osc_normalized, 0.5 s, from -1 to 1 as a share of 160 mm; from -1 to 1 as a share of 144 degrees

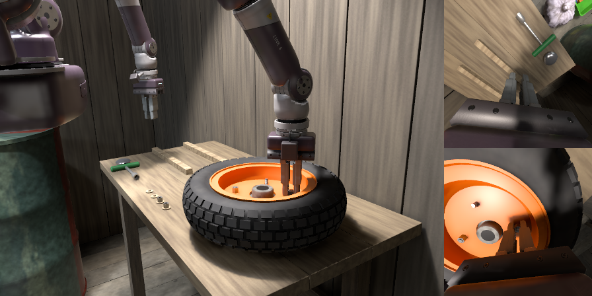R 534 -141 93, 0 -1 -100, 77 -64 1, 12. L 359 452 187, 0 0 -100, -67 74 0, 13. Base. Camera 142 -721 380, 36 89 -27, 92 -39 -4

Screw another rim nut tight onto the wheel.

[-0.001, 0.003, 0.002, 0.001, 0.002, 0.037, 0.42, 0.000, 0.000, 0.000, 0.000, 0.000, 0.000, 0.71, 0.000, 0.000, 0.000]
